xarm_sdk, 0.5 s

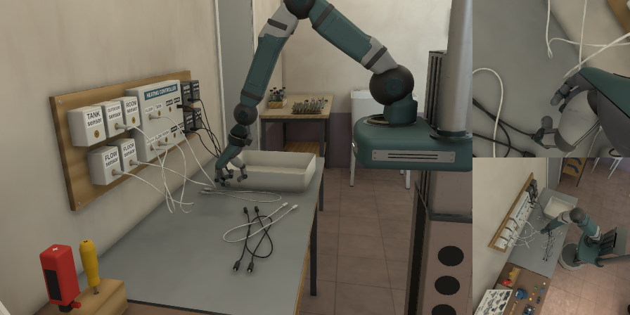R 522 30 132, -28 -11 -95, 94 18 -30, 13, tips 18 28 106, 17 67 108, 7 44 74. Base. Camera 173 1135 566, 28 -92 -28, -96 -28 -5
arm.set_servo_cartesian([522.1, 29.7, 132.1, -162.5, 3.3, 101.7])
arm.set_gripper_position(112)
arm.move_thumb(17.5, 27.6, 106.4)
arm.move_index(17.3, 66.6, 108.0)
arm.move_middle(6.6, 44.0, 74.2)
base.move(0.0, 0.0, 0.0)

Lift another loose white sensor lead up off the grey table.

arm.set_servo_cartesian([515.8, 67.8, 114.1, -160.9, 5.6, 115.0])
arm.set_gripper_position(115)
arm.move_thumb(17.6, 27.7, 106.4)
arm.move_index(17.8, 66.7, 107.5)
arm.move_middle(6.6, 44.0, 74.3)
base.move(0.3, 0.0, 0.0)
